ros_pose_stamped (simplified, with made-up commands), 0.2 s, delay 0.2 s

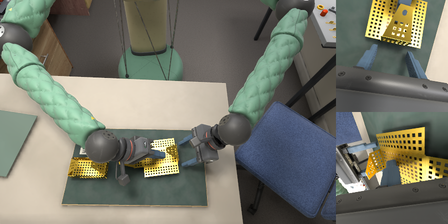R 948 -35 42, 2 77 -64, -1 -64 -77, 0. L 950 44 34, -1 -59 -81, -100 2 0, 63. Camera 1158 -60 723, -47 9 -88, 14 99 3
right_pose: {position: {x: 0.9482, y: -0.0348, z: 0.0422}, orientation: {x: -0.906, y: 0.008, z: -0.008, w: 0.423}}
right_gripper: {position: 0.0000}
left_pose: {position: {x: 0.9501, y: 0.0436, z: 0.0336}, orientation: {x: 0.667, y: -0.678, z: 0.215, w: 0.222}}
left_gripper: {position: 0.0626}

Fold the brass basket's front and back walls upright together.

right_pose: {position: {x: 0.9480, y: -0.0343, z: 0.0348}, orientation: {x: -0.907, y: 0.009, z: -0.006, w: 0.421}}
left_pose: {position: {x: 0.9490, y: 0.0307, z: 0.0278}, orientation: {x: 0.667, y: -0.678, z: 0.216, w: 0.219}}
left_gripper: {position: 0.0925}
